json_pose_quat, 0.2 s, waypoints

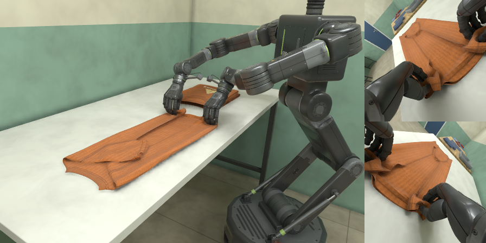R 530 -179 17, 0 0 -100, 57 82 1, 4, tips 17 40 122, 21 58 124, 4 59 124, -13 56 122, -27 57 109. L 393 -43 17, 0 0 -100, -82 -58 0, 4, tips 16 -40 122, 21 -58 124, 4 -59 124, -13 -56 121, -28 -58 109. Base. Camera 760 1086 481, -19 -91 -37, -98 19 3
{"right": {"position": [0.530, -0.179, 0.017], "rotation": [0.001, 0.298, 0.955, 0.003], "gripper": 0.004, "thumb": [0.017, 0.040, 0.122], "index": [0.021, 0.058, 0.124], "middle": [0.004, 0.059, 0.124], "ring": [-0.013, 0.056, 0.122], "little": [-0.027, 0.057, 0.109]}, "left": {"position": [0.393, -0.043, 0.017], "rotation": [0.002, -0.889, 0.459, -0.001], "gripper": 0.004, "thumb": [0.016, -0.040, 0.122], "index": [0.021, -0.058, 0.124], "middle": [0.004, -0.059, 0.124], "ring": [-0.013, -0.056, 0.121], "little": [-0.028, -0.058, 0.109]}, "base": [0.000, 0.000, 0.000]}

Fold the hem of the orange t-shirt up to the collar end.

{"right": {"position": [0.531, -0.177, 0.021], "gripper": 0.000, "thumb": [0.017, 0.050, 0.118], "index": [0.020, 0.052, 0.122], "middle": [0.004, 0.056, 0.123]}, "left": {"position": [0.394, -0.042, 0.021], "rotation": [0.002, -0.889, 0.458, 0.000], "gripper": 0.000, "thumb": [0.017, -0.049, 0.119], "index": [0.021, -0.053, 0.122], "middle": [0.004, -0.057, 0.123], "ring": [-0.013, -0.055, 0.121]}}
